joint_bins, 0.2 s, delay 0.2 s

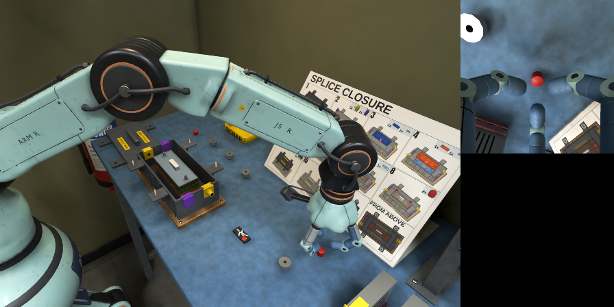R joints 37 50 60 6 63 -39, 504 -385 36, 0 0 -100, 100 0 0, 27, tips 0 -21 133, 19 11 133, -19 11 133. Torso joints 259. Base. Camera 121 -600 581, 46 66 -60, 81 -59 -2

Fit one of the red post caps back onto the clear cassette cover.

128 132 129 128 122 128 49 128 128 128 128 128 128 128 128 128 128 128 128 128
